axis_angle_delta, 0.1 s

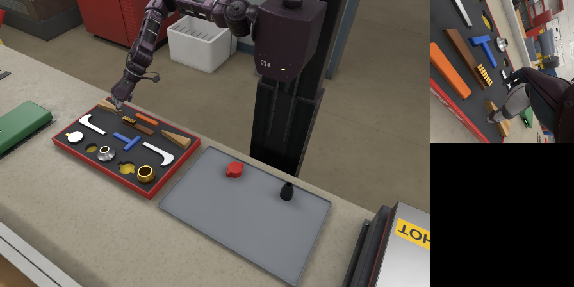R 396 -466 86, 3 -37 -93, 99 11 -2, 46, tips 13 -1 105, 13 79 105, 6 37 61, -9 34 54, -18 34 48. Base. Camera 976 319 849, -58 -37 -73, -54 84 0

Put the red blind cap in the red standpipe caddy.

position: -0.2 5.7 -0.1; rotation: 0.81 0.14 0.57 8.0; gripper: 4.6; thumb: 0.0 0.0 0.0; index: 0.0 0.1 0.0; middle: 0.0 0.0 0.0; ring: 0.0 0.0 0.1; little: 0.0 0.0 0.0
base: 0.0 0.0 0.0
